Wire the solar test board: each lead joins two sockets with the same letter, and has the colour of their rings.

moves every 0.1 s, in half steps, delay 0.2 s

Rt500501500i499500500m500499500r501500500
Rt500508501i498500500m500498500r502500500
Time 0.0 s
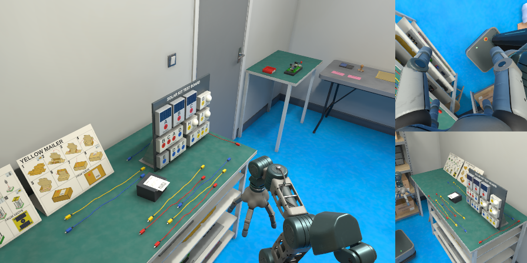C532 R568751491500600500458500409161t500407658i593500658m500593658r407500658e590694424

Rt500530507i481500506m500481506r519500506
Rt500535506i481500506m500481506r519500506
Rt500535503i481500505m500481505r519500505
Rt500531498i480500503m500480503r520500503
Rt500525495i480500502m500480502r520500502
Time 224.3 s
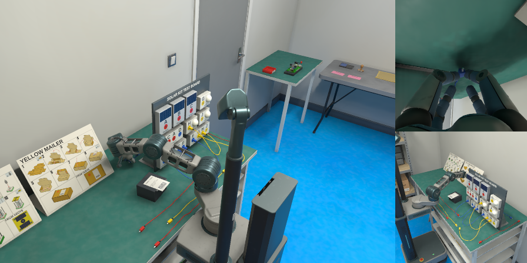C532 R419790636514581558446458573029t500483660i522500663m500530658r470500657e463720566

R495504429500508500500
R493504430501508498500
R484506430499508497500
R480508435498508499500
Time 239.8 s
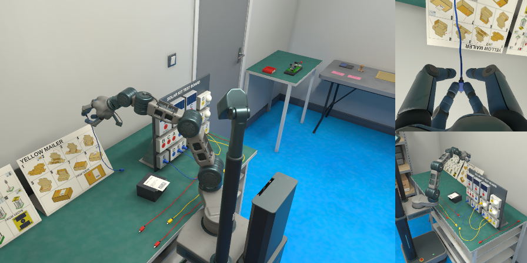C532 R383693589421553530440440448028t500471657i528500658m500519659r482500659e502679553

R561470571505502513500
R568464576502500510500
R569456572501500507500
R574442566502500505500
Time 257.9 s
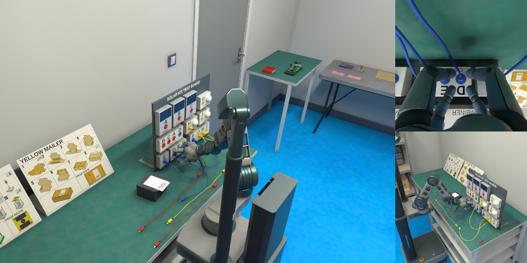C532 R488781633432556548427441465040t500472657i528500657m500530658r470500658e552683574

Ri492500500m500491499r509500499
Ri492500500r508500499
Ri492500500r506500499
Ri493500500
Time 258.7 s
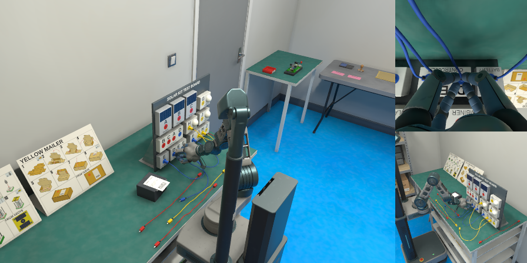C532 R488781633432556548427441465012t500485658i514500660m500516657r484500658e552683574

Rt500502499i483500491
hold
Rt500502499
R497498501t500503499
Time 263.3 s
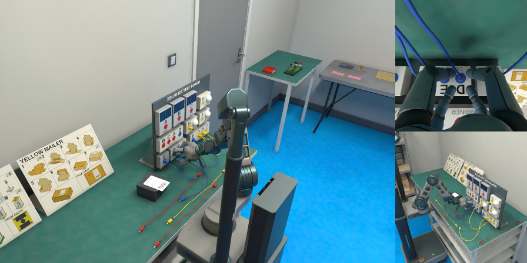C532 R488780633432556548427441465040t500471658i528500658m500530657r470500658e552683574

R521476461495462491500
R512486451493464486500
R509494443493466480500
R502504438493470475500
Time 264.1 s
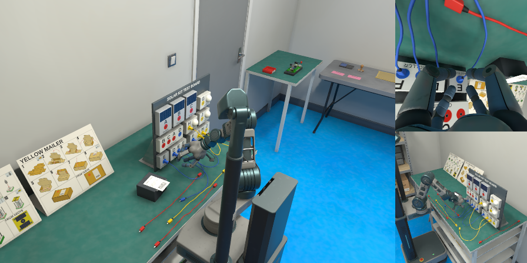C532 R493776614432572511438451438040t500472658i528500658m500530658r469500658e560679565

R510504450498472473500
R511498453500470474500
R514494456502470475500
R514492456504470476500
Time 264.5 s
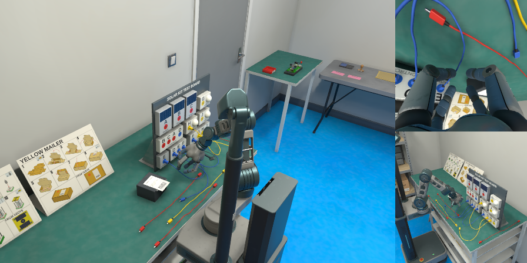C532 R495778602447585498442463427040t500472658i528500658m500530658r469500658e557676558

R513492453504470476500
R511492448506472474500
R506492444509472473500
R502494438509474473500
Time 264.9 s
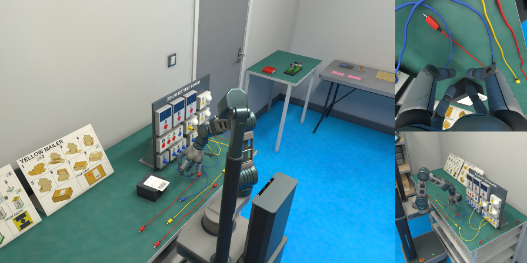C532 R498777592464593491454474415040t500472658i528500658m500530658r469500658e556675552

R497498434512474472500
R495506435513474475500
R493512439512472477500
R495522450510468480500
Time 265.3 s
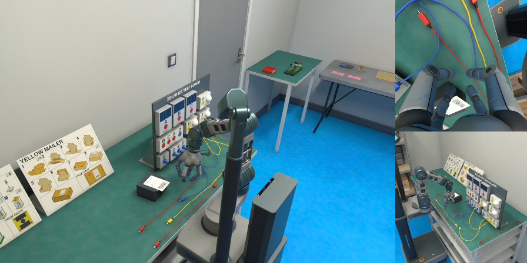C532 R499776579485599493468488406040t500472658i528500658m500530658r469500658e557674546

R495530461508466486500
R496534474506468492500
R497532486503472497500e475504503
R500522496501482498500e486504498
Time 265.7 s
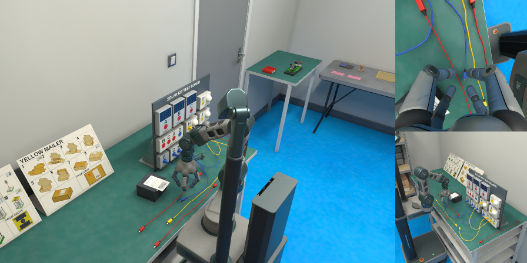C532 R499780569499600499489499401040t500472658i528500658m500530658r469500658e554674547

R502510494500492500500
hold
hold
hold
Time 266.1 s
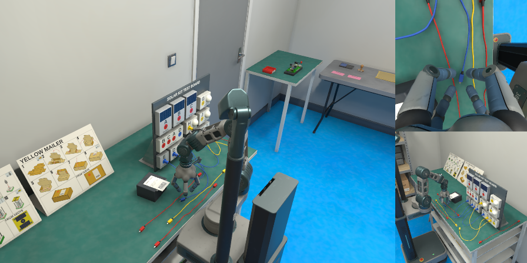C532 R499785567501600501503501400040t500472658i528500658m500530658r469500658e550674547

hold
R499524502
R502546501500498500500
R503552499
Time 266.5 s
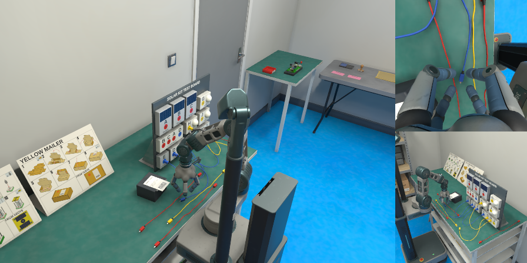C532 R498785567501600501503501400040t500472658i528500658m500530658r469500658e550674547

R501542498
R500528500e481510503
R500516500
hold
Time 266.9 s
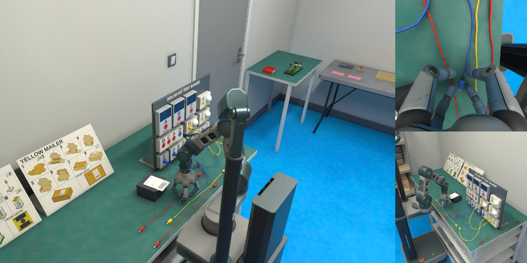C532 R499794567501600501504501400040t500472658i528500658m500530658r469500658e543675550

hold
hold
R500500500
hold
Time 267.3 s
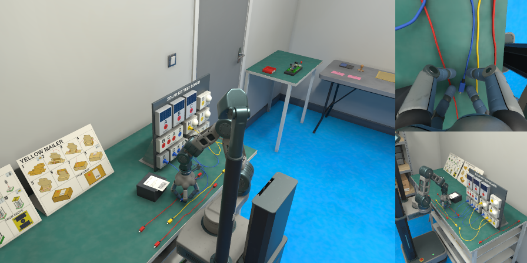C532 R498796567501600501504501400040t500472658i528500658m500530658r470500657e542676550

R500500500
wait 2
Rm500493501r507500501
hold
Rm500492501r507500501
Rm500491499r509500499
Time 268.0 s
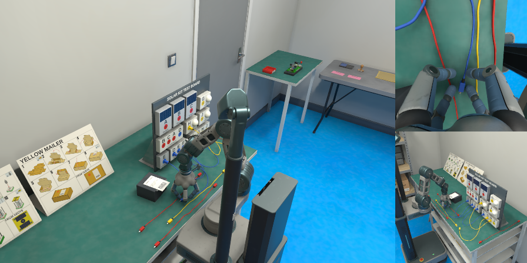C532 R499796567501600501504501400037t500472658i528500658m500527658r472500658e542676550

Rm500492499r509500499
Rm500492499r509500499
Rm500489497r511500497
Rm500486495r513500496
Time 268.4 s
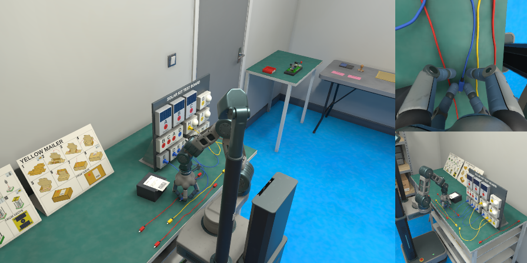C532 R499796567501600501504501400030t500472658i528500658m500520659r479500659e542676550

R500500500m500484493r516500493
Rm500484492r517500492
hold
hold
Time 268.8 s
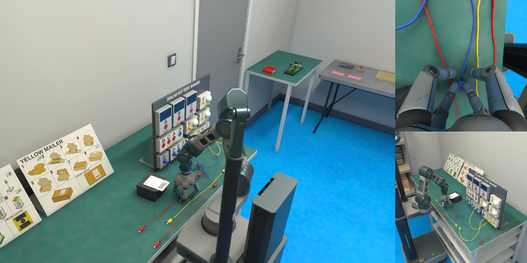C532 R499796567501600501504501400028t500472658i528500658m500518659r480500660e542676550

R506476500499508502500
R512448503497518501500
R518424510496526505500
R519412521495530507500
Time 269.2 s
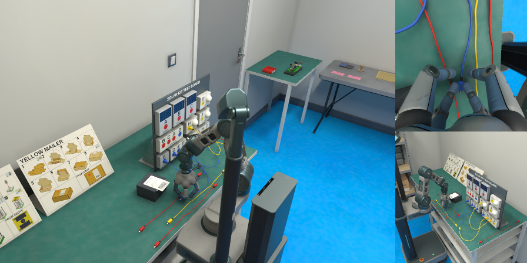C532 R499793567501600501500501400027t500472658i528500658m500517659r480500660e544676549

R520406534492532508500
R520408545491532511500
R518416555492532514500
R513422562492532514500
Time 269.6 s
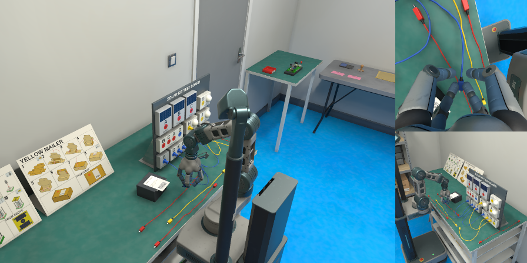C532 R503774572495600497478496402027t500472658i528500658m500517659r480500660e559674543

R506434570492532514500
R495450578493532517500
R484472584495532517500
R474490589496534516500
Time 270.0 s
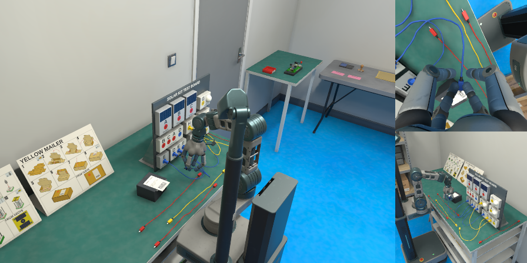C532 R505759585483598494457487410027t500472658i528500658m500517659r480500660e565674540

R467506590496532514500
R466518592498532514500
R476522594500532515500
R488520597502532516500
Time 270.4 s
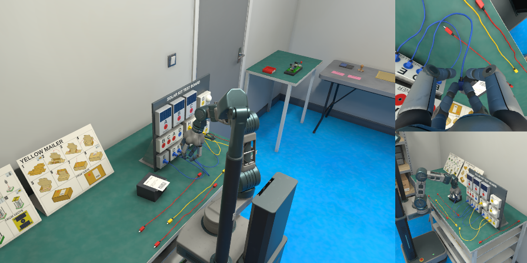C532 R499757603471596496440479423027t500472658i528500658m500517659r480500660e559675550

R511504593503530519500e508518542
R532488589505530519500
R541478582506532518500
R529478575505532515500
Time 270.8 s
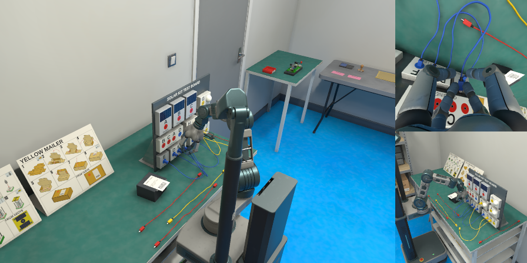C532 R498760624460592504427471438027t500472658i528500658m500517659r480500660e556678562

R506490563504532510500
R489500552503532508500
R478508536503526503500
R477510525502518501500
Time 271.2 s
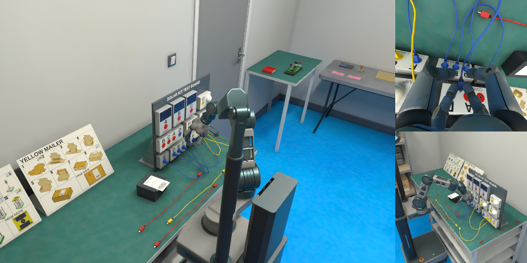C532 R502756639454587517418465456027t500472658i528500658m500517659r480500660e559680566

R484508513
R491502505500504500500
hold
hold
